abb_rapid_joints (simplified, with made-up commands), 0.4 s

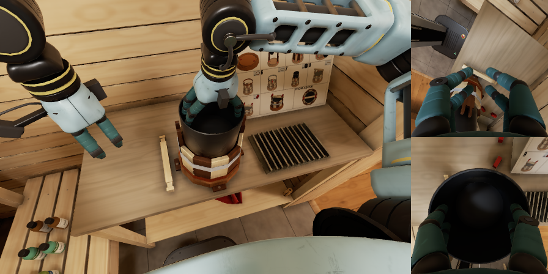R joints 109 43 -88 122 -82 93 -11, 406 -112 1055, 21 0 -98, 0 -100 0, 108, tips 18 -62 132, 19 61 133, -19 63 132, -19 -64 132. L joints 119 45 -95 120 115 -94 -76, 367 127 1071, -1 0 -100, 87 50 0, 21, tips 18 18 131, 19 -18 131, -19 -19 131, -19 18 131. Torso joints 673. Base. Head -15 54. Camera 124 -19 1363, 56 -15 -81, -26 -96 0
T_ROB_R: MoveAbsJ [108.8,43.2,-87.7,121.8,-82.3,93.4,-11.1], v10, fine, tool0;
T_ROB_R: g_MoveTo 107.5;
T_ROB_R: Set_thumb [18.3,-62.3,132.5];
T_ROB_R: Set_index [18.6,61.5,133.4];
T_ROB_R: Set_middle [-18.6,63.2,132.3];
T_ROB_R: Set_ring [-18.6,-64.0,131.8];
T_ROB_L: MoveAbsJ [119.1,45.3,-95.5,119.6,115.4,-93.5,-75.9], v10, fine, tool0;
T_ROB_L: g_MoveTo 20.7;
T_ROB_L: Set_thumb [18.5,18.4,131.0];
T_ROB_L: Set_index [18.6,-18.5,131.3];
T_ROB_L: Set_middle [-18.6,-18.6,131.2];
T_ROB_L: Set_ring [-18.6,18.5,131.2];
Set_torso [673.3];
Set_base [0.0,0.0,0.0];
Set_head [-15.3,54.3];

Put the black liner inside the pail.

T_ROB_R: MoveAbsJ [102.4,44.2,-96.0,125.8,-93.2,85.2,-8.2], v200, fine, tool0;
T_ROB_R: g_MoveTo 111.7;
T_ROB_R: Set_thumb [21.3,-95.1,112.3];
T_ROB_R: Set_index [18.6,101.5,104.4];
T_ROB_R: Set_middle [-18.6,91.4,116.3];
T_ROB_R: Set_ring [-18.6,-80.0,123.9];
T_ROB_L: MoveAbsJ [119.2,45.3,-95.4,119.6,115.5,-93.6,-75.9], v10, fine, tool0;
T_ROB_L: Set_thumb [18.5,18.0,131.6];
T_ROB_L: Set_index [18.6,-18.2,131.4];
T_ROB_L: Set_middle [-18.6,-18.5,131.2];
T_ROB_L: Set_ring [-18.6,18.4,131.2];
Set_base [-0.1,-0.2,0.0];
